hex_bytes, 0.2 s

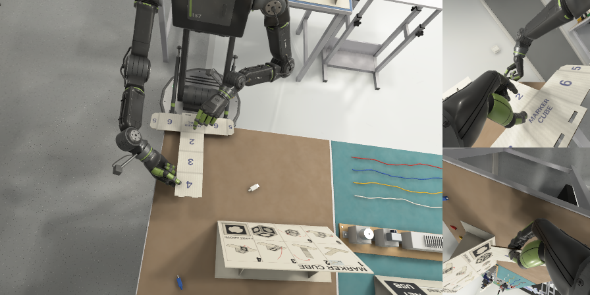R -33 1010 244, 87 -1 -49, -3 100 -7, 0, tips 15 36 124, 24 48 125, 7 51 125, -10 42 56, -22 41 51. L 36 1044 487, -38 77 -52, 45 64 62, 27, tips 15 -17 125, 15 -76 125, 6 -43 75, -10 -40 66, -21 -39 60. Base. Camera 1101, 11 93 35, 99 -12 0

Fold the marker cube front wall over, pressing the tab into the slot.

81E8087B9811851801FFE8008008008008008008008008008008008008008008007047ED7EC7FF811811C638077C47FA8008108018008007F48008008007FD8017F4800800800
